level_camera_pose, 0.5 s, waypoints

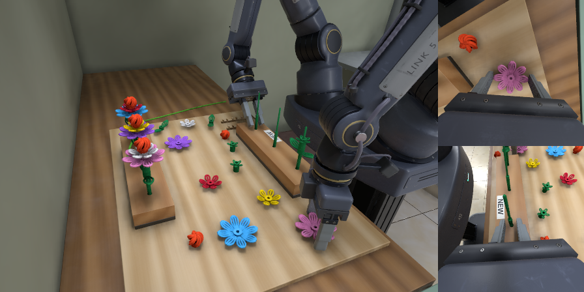R 116 359 721, 26 70 -66, -93 0 -37, 24. L 198 405 368, 0 100 0, -13 0 -99, 77. Base. Camera 432, 1 53 85, 100 -2 0
R529590430526570434407500463024 L549601342500600500487500401077 B500500500

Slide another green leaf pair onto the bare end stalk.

R521586440541577450441481422028 L552577349500600500520500402077
